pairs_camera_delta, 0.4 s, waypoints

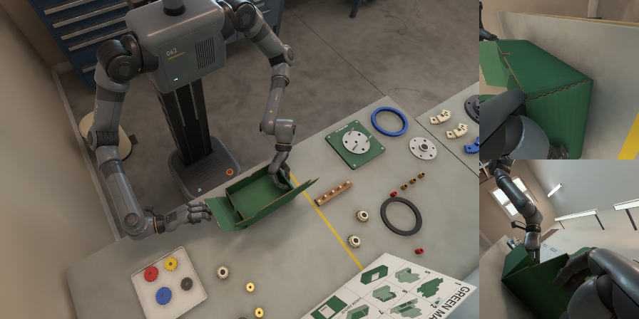R -138 208 982, 73 28 62, 62 -64 -45, 50, tips 17 17 124, 27 81 124, 6 86 125, -15 77 121. L 187 95 1077, 52 82 22, 84 -55 6, 4, tips 16 -39 121, 25 -61 124, 6 -58 122, -14 -60 121. Base. Camera 1892, 2 -47 -88

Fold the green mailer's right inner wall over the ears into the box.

R: position x=+10 y=+0 z=-3 rotation rx=+0.8 ry=-0.2 rz=-0.5 grip=-24 thumb thumb_x=+1 thumb_y=+18 thumb_z=-4 index index_x=-1 index_y=-9 index_z=-1 middle middle_x=+0 middle_y=-7 middle_z=-2 ring ring_x=+0 ring_y=+2 ring_z=+0 | L: position x=-1 y=+7 z=+2 rotation rx=+1.6 ry=+2.7 rz=+0.0 grip=-4 thumb thumb_x=+5 thumb_y=-27 thumb_z=-14 index index_x=-1 index_y=+16 index_z=-7 middle middle_x=+0 middle_y=+5 middle_z=-2 ring ring_x=+0 ring_y=-1 ring_z=+0 | base forward=+0 left=+0 turn_left=+0.0
